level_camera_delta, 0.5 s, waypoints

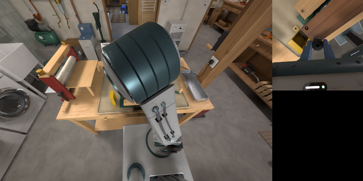R -89 516 396, -1 100 0, 87 1 -49, 27. Base. Camera 741, 0 81 59, 100 0 0

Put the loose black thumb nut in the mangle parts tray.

R501488499500500500473
